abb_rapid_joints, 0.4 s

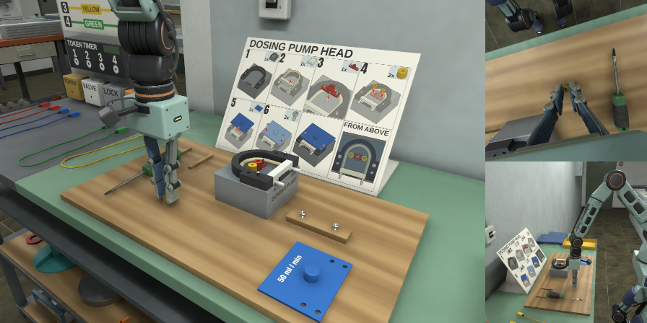R joints -1 36 10 119 -14 26 21, 445 67 843, 1 0 -100, 0 100 0, 15. Torso joints 377. Base. Camera 65 -375 1191, 73 51 -45, 57 -82 0
MoveAbsJ [-0.6,36.2,10.1,118.8,-13.9,25.7,21.2], vmax, fine, tool0;
g_MoveTo 15.3;
Set_torso [377.1];
Set_base [0.0,0.0,0.0];

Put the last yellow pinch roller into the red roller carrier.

MoveAbsJ [0.6,32.6,11.5,119.0,-12.8,29.2,20.0], vmax, fine, tool0;
g_MoveTo 8.8;
Set_base [-0.1,0.2,0.0];
